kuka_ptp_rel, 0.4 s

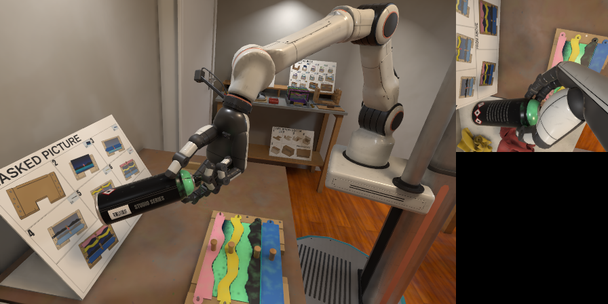R joints -56 31 81 0 47 137, 470 682 236, 20 89 -41, -2 -41 -91, 56, tips 23 22 177, 35 101 179, 9 98 179, -15 51 110, -31 60 72. Torso joints 530. Base. Camera 219 1039 519, 35 -83 -43, -90 -42 7

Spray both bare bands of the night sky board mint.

PTP_REL {A1 1.79, A2 -2.56, A3 3.96, A4 1.94, A5 -1.17, A6 -2.67}
GRIP(41.3)
